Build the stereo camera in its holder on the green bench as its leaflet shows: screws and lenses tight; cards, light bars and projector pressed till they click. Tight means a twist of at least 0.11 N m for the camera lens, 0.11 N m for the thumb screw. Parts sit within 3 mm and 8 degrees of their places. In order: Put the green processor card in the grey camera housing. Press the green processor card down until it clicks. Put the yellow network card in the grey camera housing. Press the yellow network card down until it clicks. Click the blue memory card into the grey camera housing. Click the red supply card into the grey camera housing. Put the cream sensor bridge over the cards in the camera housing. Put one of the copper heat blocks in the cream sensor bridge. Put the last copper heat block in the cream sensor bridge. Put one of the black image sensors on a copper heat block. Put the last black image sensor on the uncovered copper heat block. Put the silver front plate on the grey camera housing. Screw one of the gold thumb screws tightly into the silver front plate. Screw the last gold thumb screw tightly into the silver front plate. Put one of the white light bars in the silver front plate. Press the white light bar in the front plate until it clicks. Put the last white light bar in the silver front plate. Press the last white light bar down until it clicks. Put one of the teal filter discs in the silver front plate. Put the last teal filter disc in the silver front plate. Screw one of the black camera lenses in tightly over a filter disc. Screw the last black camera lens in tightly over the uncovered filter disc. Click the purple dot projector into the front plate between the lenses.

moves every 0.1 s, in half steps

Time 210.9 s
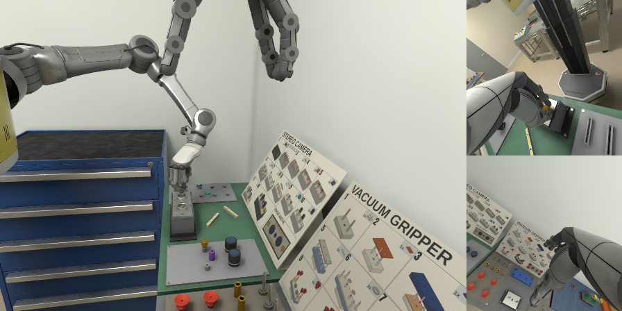C519 R498502334500600500598500518104t509490633i525612635m507613635r489613631e431491264 L461605471501600499560500580007t516462634i526439635m505438635r489453560e419502521

L498498498502616502500t501473489
L498498500502618502500t501474489
L498498498502618500500t501474489
L498498498504618500500t500474489e544498436
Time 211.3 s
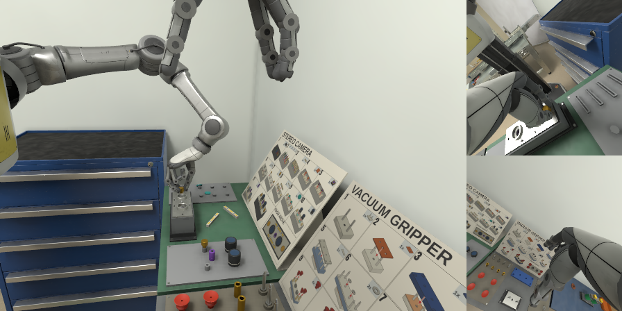C519 R498503334500600500598500518104t509490633i525612635m507613635r489613631e431491264 L461605471501600499600499508007t516462634i526439635m505438635r489453560e432502506

L498498500504618500500t500473489
L498498500502602502500t500474489
L498498500502582502500t500474489
L496498500502560500500t500474489
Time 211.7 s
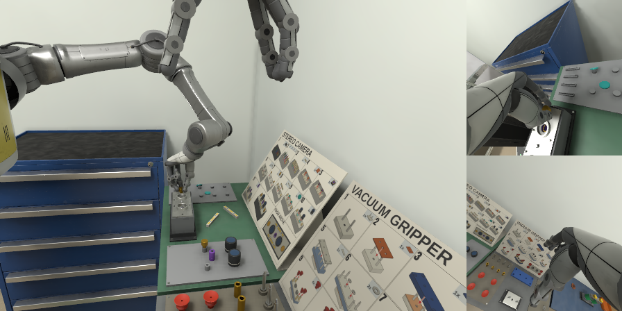C519 R498502334500600500598500518104t509490633i525612635m507613635r489613631e432491264 L461605471500600499582500443007t516462634i526439635m505438635r489453560e437499497

L496498502502544500500t499479492i498510496m501510495
L496498502502544500500t498481493i498509496m501509495e507482480
L496498502500552500500t499478492i498511496m501510495
L496498502500560500500t499475490i497512495m500511494
